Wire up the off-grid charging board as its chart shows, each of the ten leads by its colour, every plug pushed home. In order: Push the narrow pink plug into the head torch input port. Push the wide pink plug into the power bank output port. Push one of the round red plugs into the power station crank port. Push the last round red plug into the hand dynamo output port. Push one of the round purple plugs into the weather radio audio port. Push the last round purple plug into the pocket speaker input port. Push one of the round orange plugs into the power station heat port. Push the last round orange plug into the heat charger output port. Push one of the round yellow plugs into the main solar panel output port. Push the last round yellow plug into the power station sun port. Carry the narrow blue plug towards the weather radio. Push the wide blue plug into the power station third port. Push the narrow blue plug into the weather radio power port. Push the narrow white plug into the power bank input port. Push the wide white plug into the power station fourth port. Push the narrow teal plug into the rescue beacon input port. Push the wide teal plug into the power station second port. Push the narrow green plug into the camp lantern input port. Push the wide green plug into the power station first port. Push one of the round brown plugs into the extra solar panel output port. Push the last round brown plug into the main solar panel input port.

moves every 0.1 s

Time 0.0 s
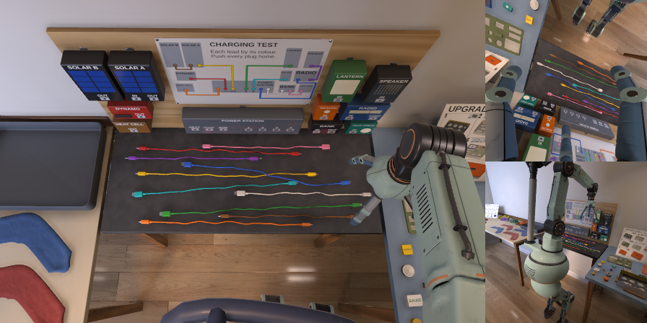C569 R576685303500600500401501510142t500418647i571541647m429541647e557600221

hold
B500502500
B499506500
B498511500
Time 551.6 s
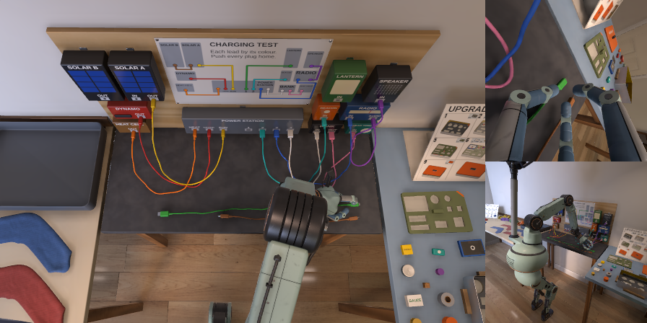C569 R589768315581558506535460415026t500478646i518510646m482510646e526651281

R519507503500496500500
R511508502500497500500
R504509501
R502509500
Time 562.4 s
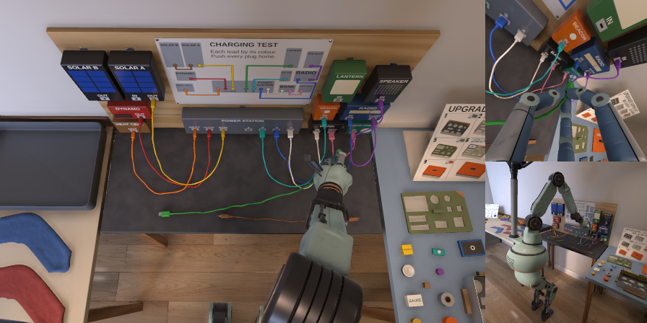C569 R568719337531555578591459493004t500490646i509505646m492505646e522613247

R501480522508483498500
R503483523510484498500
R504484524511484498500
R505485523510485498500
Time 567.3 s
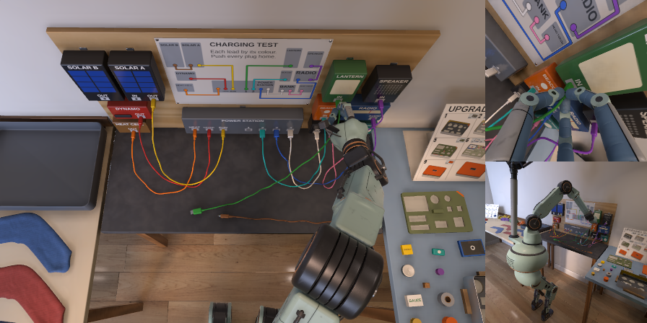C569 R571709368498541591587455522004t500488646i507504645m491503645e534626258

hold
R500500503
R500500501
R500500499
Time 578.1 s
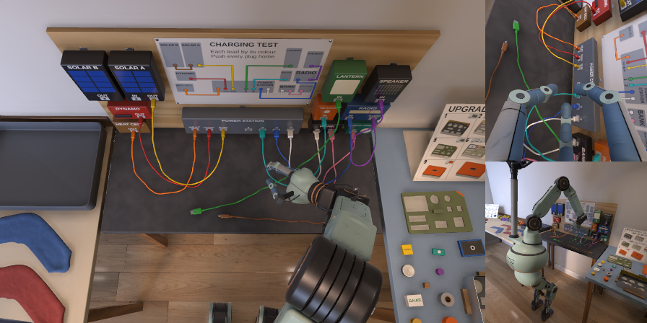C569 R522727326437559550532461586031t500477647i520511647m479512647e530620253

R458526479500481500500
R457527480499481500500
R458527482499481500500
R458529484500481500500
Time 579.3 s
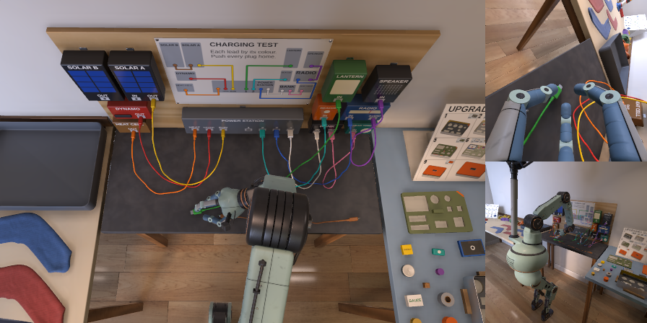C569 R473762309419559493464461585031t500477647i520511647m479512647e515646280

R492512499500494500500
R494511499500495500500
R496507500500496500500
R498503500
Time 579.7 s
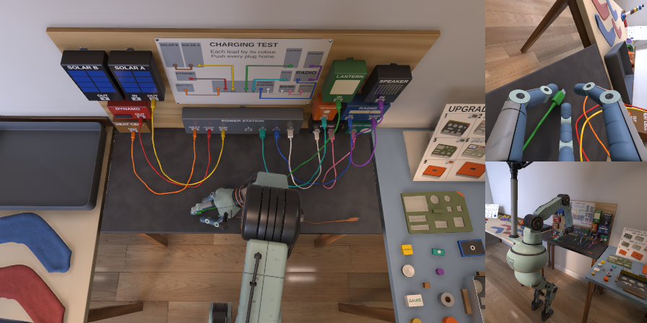C569 R469767309420558485456461581031t500477647i520511647m479512647e513651283

R499501500
hold
hold
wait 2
R498506505500499500500
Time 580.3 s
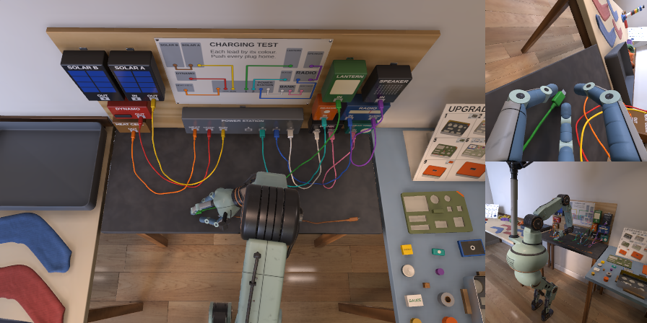C569 R469767309420559485456461581031t500477647i520511647m479512647e513651283

R497511509
R497511508
R498509504501500500500
R498509502
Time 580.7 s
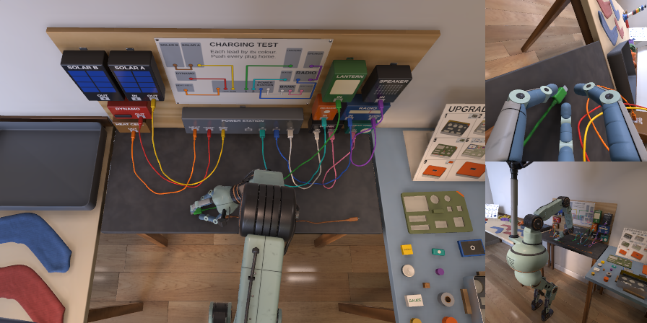C569 R468771312421559484455461580031t500477647i520511647m479512647e512656285

R499508500t500507500i494497500m506497500
R500505500t500504499i497499499m503499499
R500503500t500505498i492496497m506496497
R500503500t500507497i489493495m510493495
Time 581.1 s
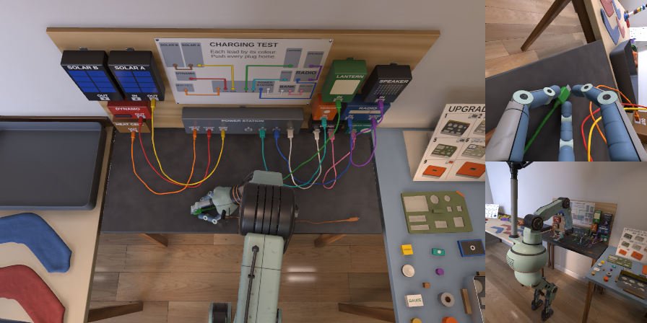C569 R467774312420559484455461580021t500482646i516509646m484510646e512658286

Rt500508497i488493495m511493495
R500502501t500506498i493496497m508494497
Rt500506498m507492496
hold
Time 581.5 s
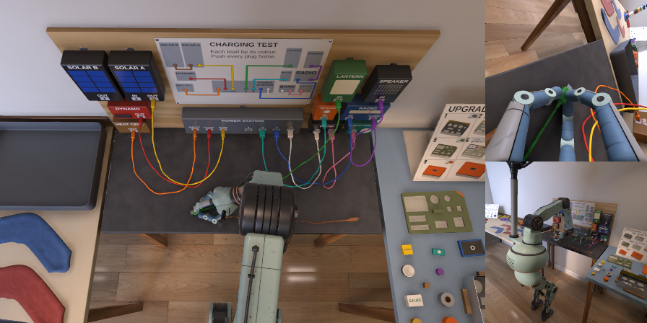C569 R468774312420559484455461580010t500485645i506503642m487511645e512658286

Rm506491496
hold
hold
hold
R500490500t500509496i495497497m511487493
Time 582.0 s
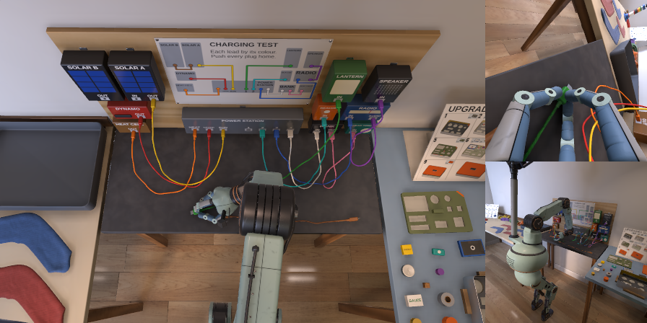C569 R468774312420559484455461580010t500485645i506503642m487511645e512658286

R500479501500501500500t500511495i492496495m513486491
R504477503500506500500i494497497m511487493
R508481505500512500500t500507497i503502502m504490497
R511485507500516500500t500509496i502501501m506488495
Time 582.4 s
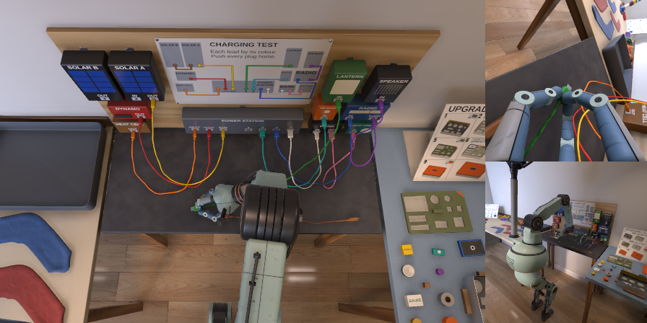C569 R469766313420559492463461584006t500484645i501501640m488511645e513650282

R511487508500518500500i501500501m508487494
R512488509500519500500t500506498i503502502m504490497
R511488509500518500500
R512489509500518500500m504491497
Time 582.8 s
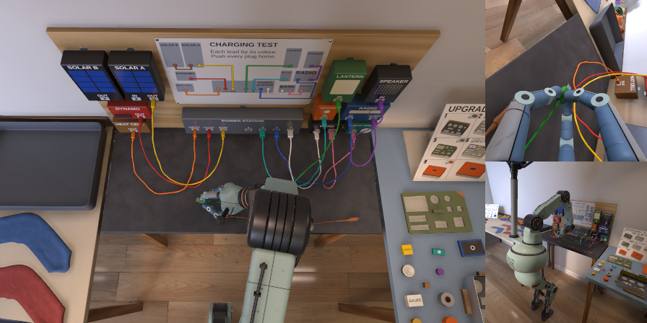C569 R474760318420559514487461591010t500484646i505503642m486509646e516642278

R512489508501519500500
R511488508501519500500
R511488509500519500500
R512489509500519500500
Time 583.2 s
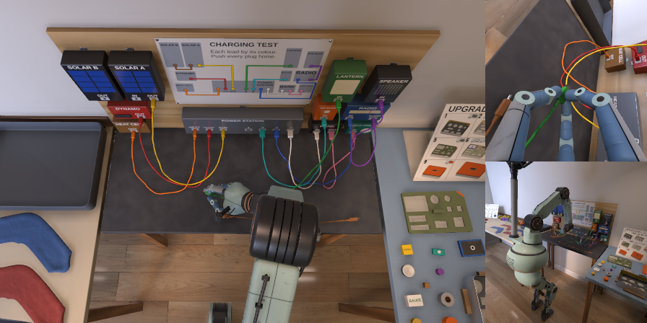C569 R479756322427559534510460591011t500484646i506504642m486509646e517635273

R513491509500519500500
R514493509500519500500
R515494510500518500500
R515495510500518500500i499499499m506491495
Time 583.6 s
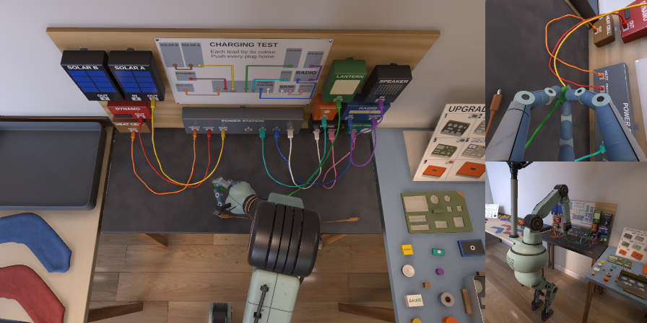C569 R486752327441559555538461584011t500484646i506504642m486509646e516631269

R516495511501519500500i500499500m505492496
R516496510500519500500t500508496i498499499m507490495
R516496510500519500500t500507497i499500500m506491496
R516495511500519500500t500509496i498499499m508490495
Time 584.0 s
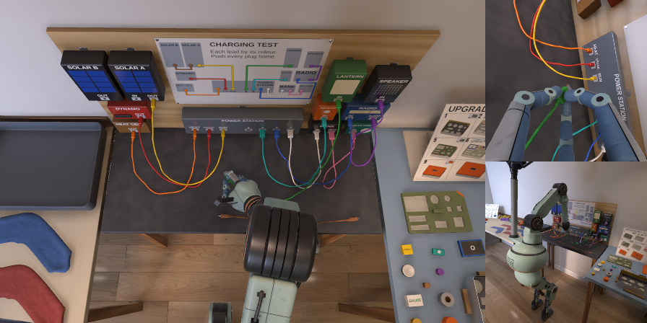C569 R494750332458559569560461569010t500484646i505503642m486509646e514628268

R516496511500519500500t500510495i497498498m510489493
R515497513500519500500t500511495i495497497m512488492
R515498517501519499500t500512493i495497496m514487490
R514501529501519499500t500514493i495497496m515485489
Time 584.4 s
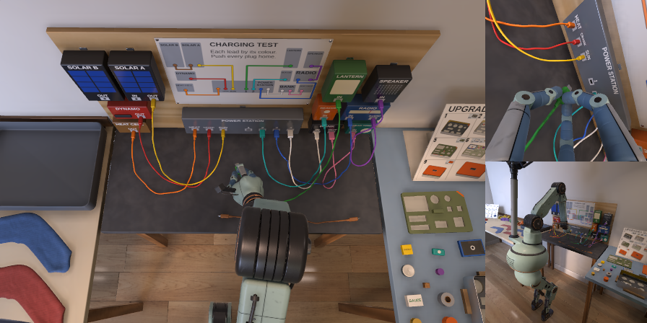C569 R501748338479559578577460550006t500485646i500500639m487510646e511627267

R512505540502518500500m514485490
R510508545502514500500i498498499
R507509543502511500500i498499499
R503507536502507499500
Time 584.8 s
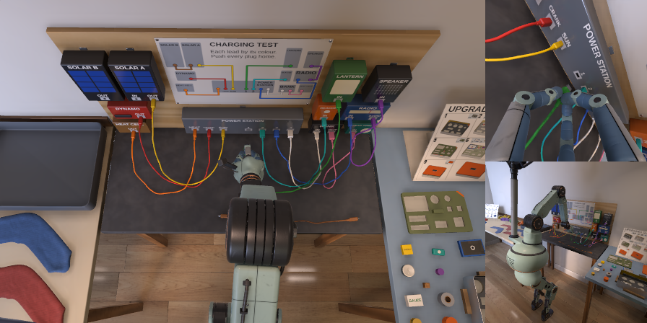C569 R506751354495557582585460533005t500485645i500500638m487510646e507634273

R501506528501504499500
R501505521
R500504517t500511495i501500501m511485492
R500503511t500509496i502501502m509486493
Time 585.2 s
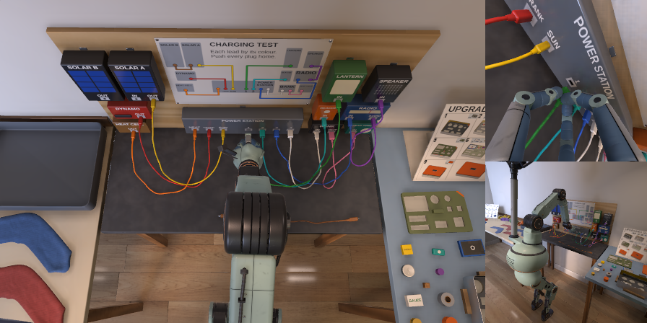C569 R507754366500556583587459528005t500485646i500500638m486510646e506640277

R500502505i503502503
R500500502i502501501m509487493
Rt500506497i505503503m504491497
hold
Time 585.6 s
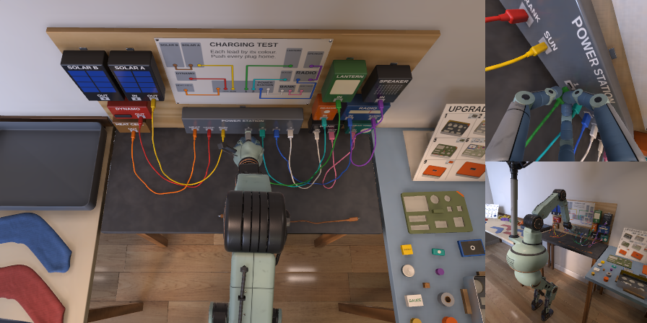C569 R507754368500556583587459528008t500484646i503502641m486509646e506640278

hold
Ri501501500m505491496
hold
hold
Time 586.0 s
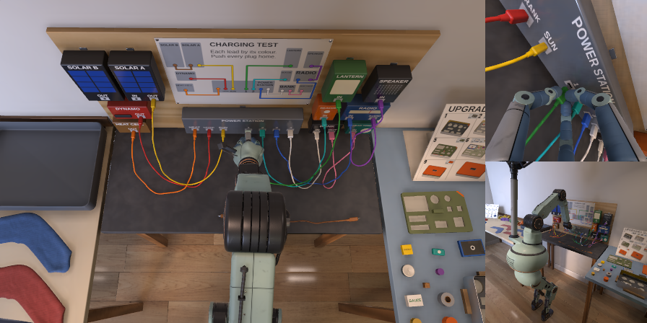C569 R507754368500556583587459528011t500484646i506504642m485509646e506640278

R499500503499500496500
R498500505498500493500
R499501504498501495500
R502502503
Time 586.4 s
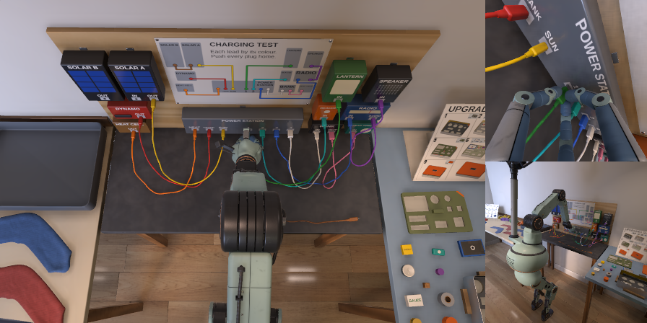C569 R507754369504558582584454529011t500484646i506504642m485509646e504641278

R503502503
R502502503
R501502503
R500501504m507492495
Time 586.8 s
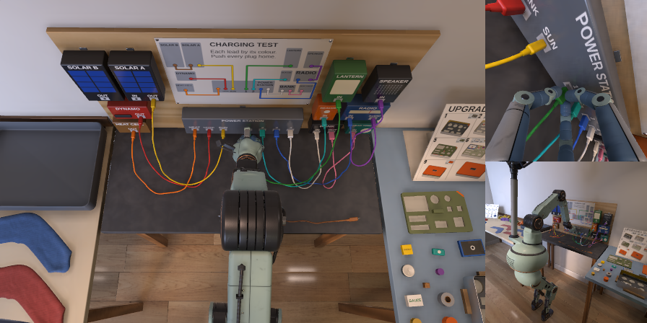C569 R508755370505558581584453528011t500484646i506504642m484508646e504642279

R500500505
R499500505t500507497i499499499m509492495
Rt500509496i497498498m511491494
Rt500510495i495497497m513490493
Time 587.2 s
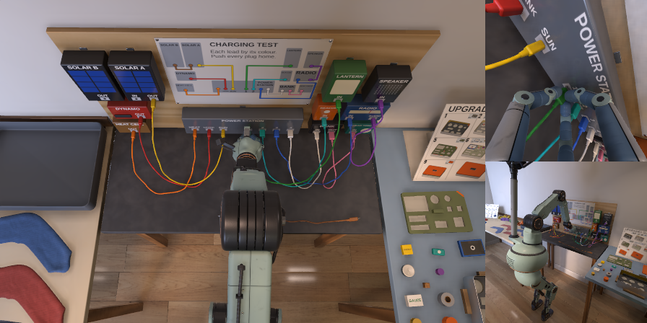C569 R508755371505558581584454528010t500484646i505503641m484508646e504642279

Rt500512495i494496497m515489492
Rt500513494i494497496m517488490
Rt500513494i496497497m517487489
hold
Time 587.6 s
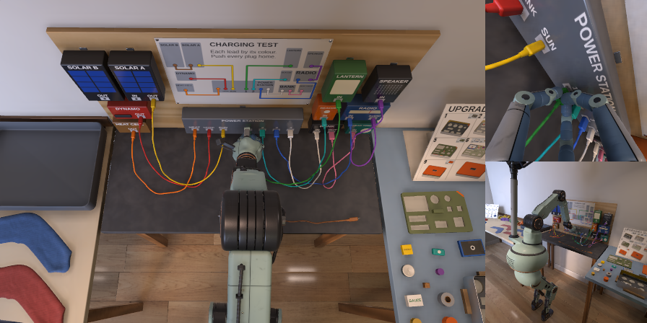C569 R508755371505558581584454528006t500485645i500500638m486509646e504642279

R500500504500499500500t500515493i496497497m519485488
R501501506501496500500t500516492i494497496m521484486
R502501509501494500500t500516491i494496495
R500500510501502500500
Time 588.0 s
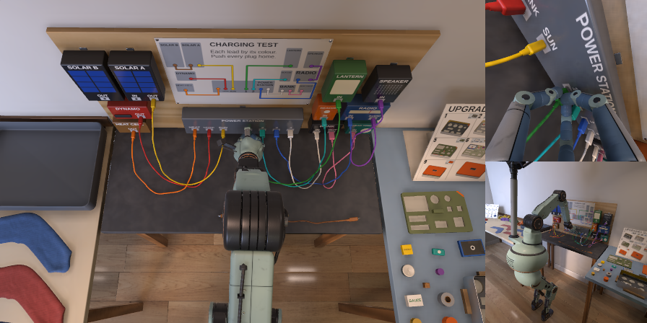C569 R508755371501558581582454532006t500485645i499499638m485509645e506643279

R497500509501510500500t500517491i494497496
R498502508503503500500i495498497
R501502508504494500500
R502501507500497500500
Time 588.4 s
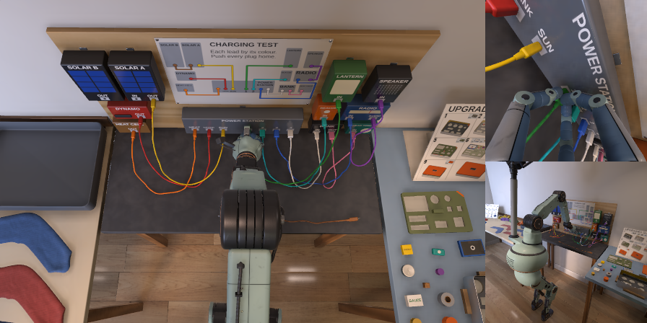C569 R508755373503556583584453529006t500485645i499499638m486509645e505644280

R499499506496503500500
hold
R499500506502499500500
hold
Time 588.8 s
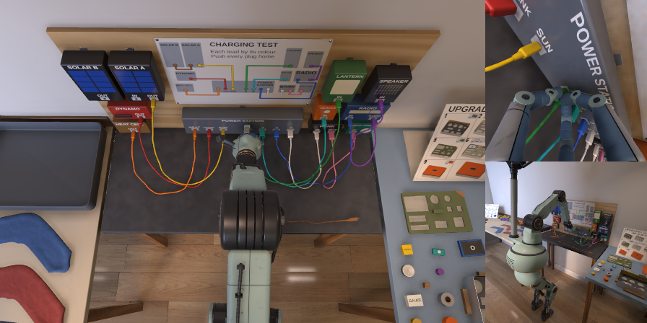C569 R508755373505559581584454528006t500485645i499499638m486509645e504643279

hold
hold
R500500504t500509496i498499499m511491494
R500499502t500499500i500499500m501500500
R500499501t500498500i502501500m498501500
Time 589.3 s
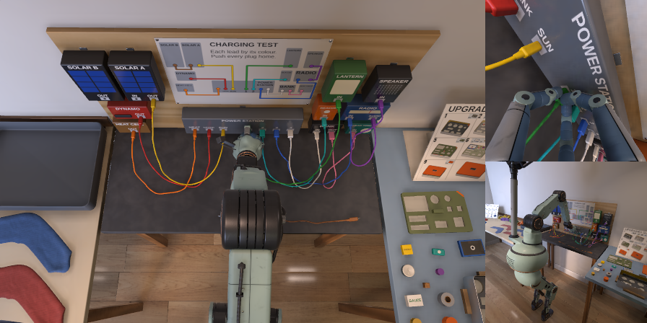C569 R508755373504558581584454528007t500484645i499499638m485510646e504643279

Rt500496500i504502501m497502500
R500500499t500497500i504503501m497501500
R500500498m498501500
R500499496i507504502m499500500
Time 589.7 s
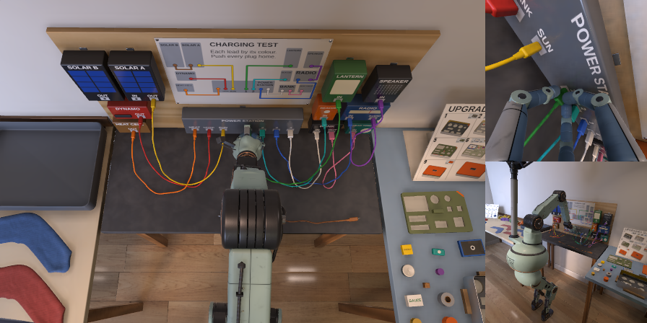C569 R508755373504557582584453528013t500480646i502501639m482511646e504643279

R500498494500499500500t500498500i511507505
R500495492500496500500i513507506m499500500
R501492490500492500500t500498501i511506506m499500501
R501490488499490500500
